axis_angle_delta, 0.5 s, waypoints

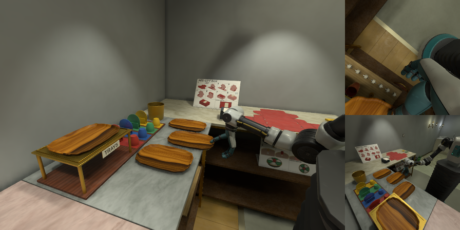R 523 -346 -15, 64 24 -73, -68 -26 -69, 82, tips 15 -4 124, 21 92 125, 4 94 126, -12 93 122, -27 94 107. Base. Camera 227 427 445, 60 -73 -32, -77 -64 2

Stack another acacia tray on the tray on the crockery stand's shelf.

position: 2.0 0.8 0.8; rotation: 0.36 -0.93 0.00 20.7; gripper: 7.5; thumb: 0.0 -0.3 0.1; index: 0.0 -1.0 0.0; middle: 0.0 -0.9 0.0; ring: 0.0 -1.0 0.0; little: 0.0 -0.9 0.2
base: 0.0 0.0 0.0
